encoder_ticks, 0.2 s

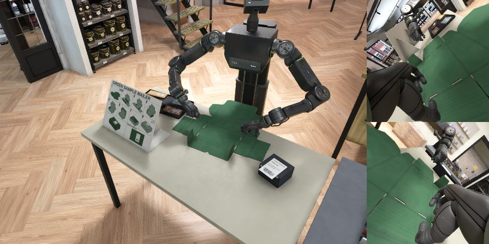R joints 29 52 -41 102 92 -58 -56, 468 -172 75, 9 16 -98, 18 97 17, 22, tips 14 15 90, 13 63 92, 5 37 62, -8 33 56, -18 33 50. L joints 30 51 -42 101 91 -58 -57, 472 166 77, 10 -16 -98, -17 97 -17, 22, tips 13 -16 91, 14 -63 91, 5 -36 63, -8 -34 55, -18 -33 50. Torso joints 753. Base. Camera 1547 428 1023, -67 -41 -62, -50 87 -5
2377,2635,1579,3205,3089,1391,1406,22,14,15,90,13,63,92,5,37,62,-8,33,56,-18,33,50,2391,2623,1571,3198,3085,1384,1404,22,13,-16,91,14,-63,91,5,-36,63,-8,-34,55,-18,-33,50,753,0,0,2048

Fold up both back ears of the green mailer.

2238,2734,1599,3317,3100,1484,1389,22,14,15,91,14,63,91,5,37,63,-8,33,56,-18,33,50,2255,2721,1591,3311,3095,1473,1388,22,14,-16,91,14,-63,91,5,-36,63,-8,-34,56,-18,-33,49,753,0,0,2048
